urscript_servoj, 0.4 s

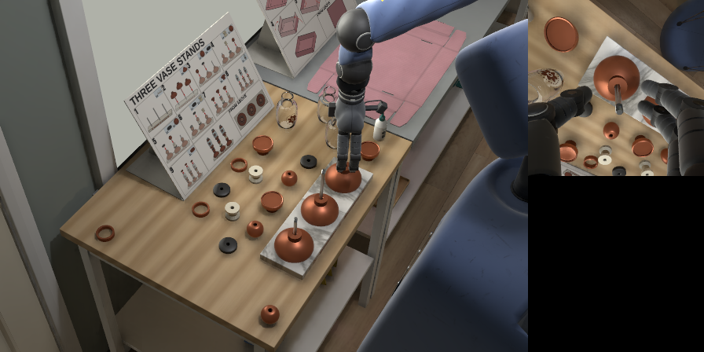R joints 105 52 -121 122 -70 -1 19, 611 -312 120, -3 0 -100, -74 67 2, 64, tips 0 -44 180, 15 43 181, -15 42 181. Torso joints 772. Base. Camera -178 660 1399, 50 -45 -74, -66 -75 1
servoj([1.8350, 0.9128, -2.1134, 2.1289, -1.2185, -0.0160, 0.3316])
rq_move(148)
set_thumb([0.000, -0.044, 0.180])
set_index([0.015, 0.043, 0.181])
set_middle([-0.015, 0.042, 0.181])
set_torso([0.772])
set_base([0.000, 0.000, 0.0000])

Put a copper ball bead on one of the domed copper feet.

servoj([1.8349, 0.9125, -2.1135, 2.1281, -1.2184, -0.0156, 0.3312])
rq_move(0)
set_thumb([0.000, -0.092, 0.176])
set_index([0.015, 0.090, 0.178])
set_middle([-0.015, 0.090, 0.178])
set_base([0.000, 0.000, 0.0001])
